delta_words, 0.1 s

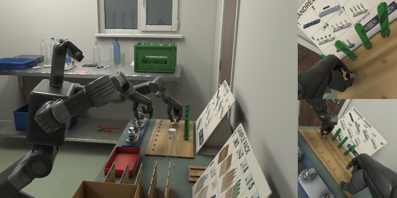R -20 485 1390, 8 100 0, 97 -8 21, 25, tips 15 19 124, 15 75 125, 6 43 73, -10 41 63, -22 40 57. L 151 584 1630, 1 100 0, -99 1 13, 7, tips 15 -30 124, 16 -61 125, 7 -43 73, -10 -40 65, -21 -39 58. Base. Camera 1475, 0 27 96, 100 -1 0

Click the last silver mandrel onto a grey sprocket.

R right 36 up 6 away 9 tipleft 1 open 1t500499501i500499500m500500501r500500502l500500501 L left 1 up 1 close 7t502484495i503517494m500500497r500500497l501499498 B500500500
